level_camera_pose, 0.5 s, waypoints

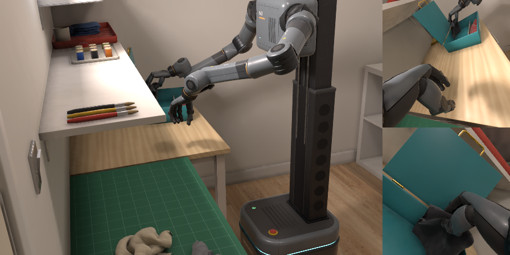R -259 689 2273, -50 86 -7, -86 -50 -12, 0, tips 18 43 121, 25 59 125, 6 59 125, -13 53 121. L -68 662 1702, 1 100 1, 70 0 -71, 35, tips 17 -21 124, 26 -72 125, 6 -72 125, -15 -73 121. Base. Camera 1581, -2 38 93, 100 6 0
R435672818450586493414450488000t500500500i500500500m500500500r500500500 L483665676501600501570500429035t500500500i500500500m500500500r500500500 B500500500

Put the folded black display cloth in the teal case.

R451680820465594496407465489001t502518492i499485494m500491496r500501500
